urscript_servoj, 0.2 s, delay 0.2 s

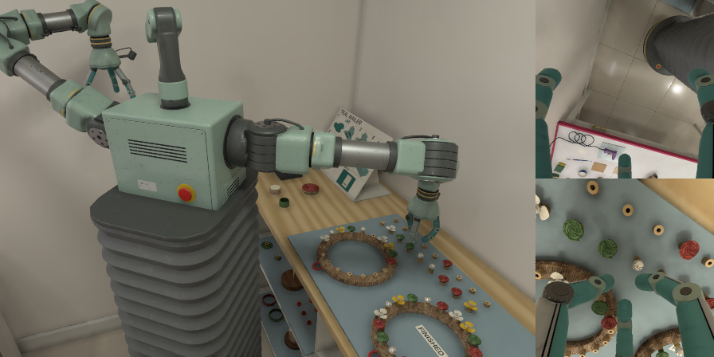R joints 86 81 -116 82 -105 71 -57, 369 -601 922, 0 0 -100, -79 -61 0, 28, tips 0 -22 146, 19 11 147, -19 11 146. L joints 16 123 9 122 -87 115 -97, 263 398 1318, 0 0 -100, 0 -100 0, 142, tips 0 82 147, 71 -41 147, -71 -41 147. Torso joints 490. Base. Camera -695 -488 1657, 83 30 -48, 34 -94 -1
servoj([1.5049, 1.4090, -2.0313, 1.4316, -1.8408, 1.2332, -0.9907]) # right
rq_move(206) # right
set_thumb([0.000, -0.022, 0.146]) # right
set_index([0.019, 0.011, 0.147]) # right
set_middle([-0.019, 0.011, 0.146]) # right
servoj([0.2854, 2.1426, 0.1509, 2.1257, -1.5216, 2.0036, -1.6946]) # left
rq_move(0) # left
set_thumb([0.000, 0.082, 0.147]) # left
set_index([0.071, -0.041, 0.147]) # left
set_middle([-0.071, -0.041, 0.147]) # left
set_torso([0.490])
set_base([0.000, 0.000, 0.0000])

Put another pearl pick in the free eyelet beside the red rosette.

servoj([1.3793, 1.3563, -2.0333, 1.2931, -1.7084, 1.0921, -1.0558]) # right
rq_move(205) # right
set_thumb([0.000, -0.022, 0.147]) # right
set_middle([-0.020, 0.011, 0.147]) # right
servoj([0.2851, 2.1433, 0.1505, 2.1242, -1.5218, 2.0039, -1.6964]) # left
